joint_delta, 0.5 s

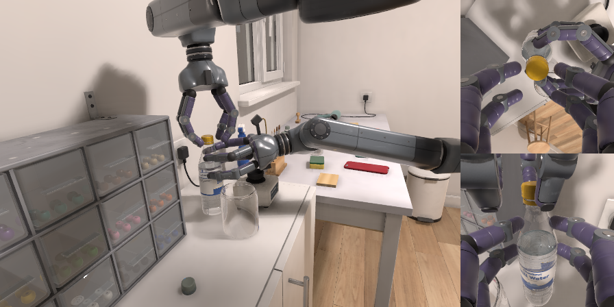R joints 3 4 -21 103 33 -25 63, 756 -3 154, 83 54 -14, 55 -84 0, 32, tips 22 -26 174, 22 26 174, -22 35 175, -22 -36 175. L joints 85 9 -80 42 -101 97 -100, 743 13 227, -6 6 -100, -67 -74 0, 43, tips 22 31 176, 22 -31 176, -22 -31 176, -22 31 176. Torso joints 689. Camera 408 547 390, 44 -84 -32, -89 -44 -7

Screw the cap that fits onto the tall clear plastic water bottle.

R499500500501500500500485t500516493i500477492m500466488r500533489 L496502507504505502647501t500500500i500500500m500501500r500499500
